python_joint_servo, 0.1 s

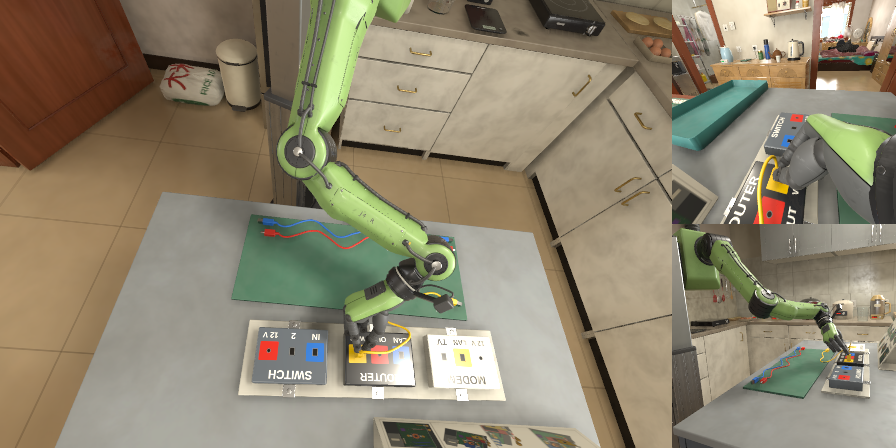R joints 0 45 79 -101 162, 328 -621 927, 24 -54 -80, -93 -37 -3, 0, tips 17 37 125, 17 50 125, 6 45 64, -10 42 57. Torso joints 828. Base. Camera 253 -754 1538, -11 50 -86, 91 40 12
arm.servo_j([0.008, 0.787, 1.386, -1.765, 2.822])
arm.gripper.move(0.000)
arm.move_thumb(0.017, 0.037, 0.125)
arm.move_index(0.017, 0.050, 0.125)
arm.move_middle(0.006, 0.045, 0.064)
arm.move_ring(-0.010, 0.042, 0.057)
torso.move(0.828)
base.move(0.000, 0.000, 0.000)

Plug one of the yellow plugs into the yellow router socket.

arm.servo_j([0.024, 0.777, 1.342, -1.734, 2.805])
arm.move_thumb(0.018, 0.062, 0.114)
arm.move_index(0.021, 0.026, 0.113)
arm.move_middle(0.006, 0.045, 0.063)
arm.move_ring(-0.010, 0.043, 0.056)
